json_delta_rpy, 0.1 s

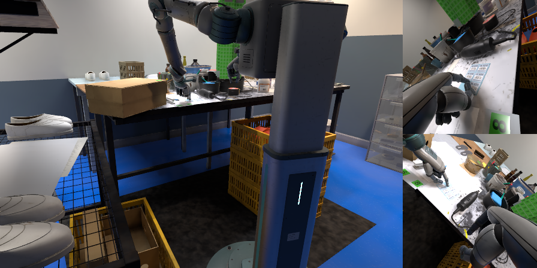R 531 -18 919, -15 -7 -99, 89 43 -17, 10, tips 15 27 122, 15 68 123, 7 37 87, -9 31 78, -18 32 70. L 579 248 800, 8 -3 -100, -92 39 -8, 0, tips 33 -78 94, 29 -111 115, 5 -29 74, -8 -26 69, -19 -28 65. Camera -800 504 1083, 92 -23 -32, -24 -97 1

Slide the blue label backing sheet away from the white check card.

{"left": {"position": {"x": -2.6, "y": -0.5, "z": -0.2}}}
